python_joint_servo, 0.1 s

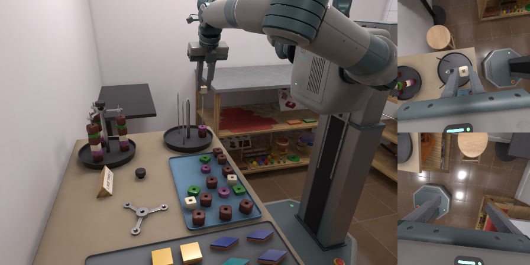R joints -6 114 17 124 -64 85 -142, 408 -444 237, 0 0 -100, 0 -100 0, 128. L joints 111 20 -96 106 -69 67 -4, 524 -65 223, 1 -32 -95, -100 -2 0, 26. Torso joints 678. Base. Camera 775 837 496, -23 -87 -44, -97 25 1
right.servo_j([-0.107, 1.995, 0.302, 2.166, -1.122, 1.479, -2.480])
right.gripper.move(0.128)
left.servo_j([1.944, 0.343, -1.672, 1.855, -1.205, 1.169, -0.075])
left.gripper.move(0.026)
torso.move(0.678)
base.move(0.000, 0.000, 0.000)

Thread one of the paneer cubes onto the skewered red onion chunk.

left.servo_j([1.940, 0.343, -1.675, 1.857, -1.210, 1.165, -0.075])
left.gripper.move(0.023)
